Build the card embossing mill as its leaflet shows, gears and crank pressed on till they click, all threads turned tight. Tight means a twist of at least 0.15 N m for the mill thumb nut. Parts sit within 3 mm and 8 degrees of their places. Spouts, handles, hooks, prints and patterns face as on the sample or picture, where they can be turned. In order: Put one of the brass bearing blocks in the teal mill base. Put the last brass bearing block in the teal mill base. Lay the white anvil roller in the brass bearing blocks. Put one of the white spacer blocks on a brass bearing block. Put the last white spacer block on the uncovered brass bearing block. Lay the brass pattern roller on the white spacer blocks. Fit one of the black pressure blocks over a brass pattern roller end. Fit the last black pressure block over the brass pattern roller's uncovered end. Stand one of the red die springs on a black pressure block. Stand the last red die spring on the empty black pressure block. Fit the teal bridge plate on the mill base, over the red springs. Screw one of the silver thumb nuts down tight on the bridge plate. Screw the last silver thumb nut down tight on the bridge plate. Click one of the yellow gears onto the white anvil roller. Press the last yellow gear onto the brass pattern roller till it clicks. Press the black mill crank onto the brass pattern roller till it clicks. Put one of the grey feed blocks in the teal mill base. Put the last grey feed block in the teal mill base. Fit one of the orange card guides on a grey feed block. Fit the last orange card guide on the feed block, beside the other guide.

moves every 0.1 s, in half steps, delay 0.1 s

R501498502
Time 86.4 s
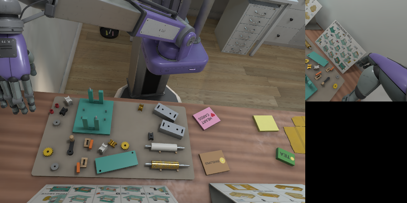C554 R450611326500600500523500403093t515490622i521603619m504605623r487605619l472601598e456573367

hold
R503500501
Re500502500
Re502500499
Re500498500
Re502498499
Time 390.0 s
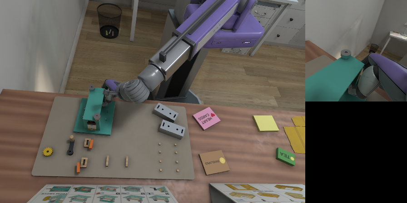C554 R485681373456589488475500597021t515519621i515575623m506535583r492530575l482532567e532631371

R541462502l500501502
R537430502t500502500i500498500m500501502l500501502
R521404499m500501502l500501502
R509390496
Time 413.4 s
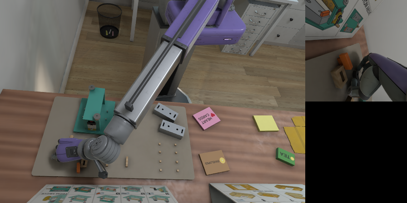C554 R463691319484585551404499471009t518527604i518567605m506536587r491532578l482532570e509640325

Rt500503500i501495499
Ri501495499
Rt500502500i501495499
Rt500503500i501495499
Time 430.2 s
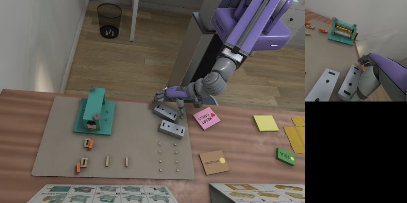C554 R553680365489597481413500549093t515482618i521612614m504613618r488614614l471609593e597624384

R501528502
R501524502
R500514500
R501506502502500499500
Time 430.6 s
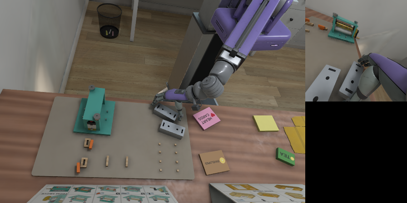C554 R553684365489597480413500549093t515482618i521612614m504613618r488614614l471609593e597628384

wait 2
R500498500t500502500i500498501m500498501l501499500
Rt500505502i500494503m500494503r500496503l501496503
Rt500509504i500491505m500491505r500493505l500493505
Rt500511504i500490505m500489504r500490504l500492506
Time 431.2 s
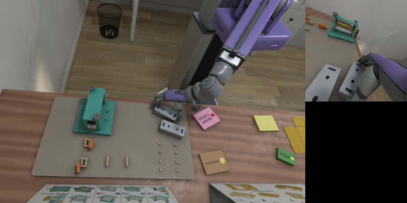C554 R553685365489598481413500549093t515483618i521610616m504611619r488613615l472608594e597628384

Ri500491504m500494502
Rt500500499i500501500m500495500r500493501l500496502
Rt500495498i500499501m499500500r500495500l500497502
Rt501514502i499491503m500495501r500495500l500496502
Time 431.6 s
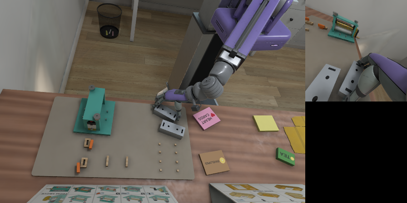C554 R553685366489598481413500549093t515489621i521604619m504601623r488602619l472599600e597628384

Rt501534502i499480504m500490501
Rt502551498i499473504m500485501
Ri499473504m500485500
Rt502552496i499468504m500481499r500498500l500498501
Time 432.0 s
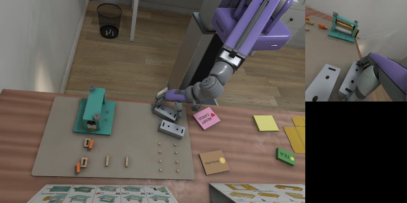C554 R553684366489598481413500549093t515492622i521602620m504600623r488598619l472596601e597628384

R500502500500500500500r500496500l500497501
hold
hold
R502480499
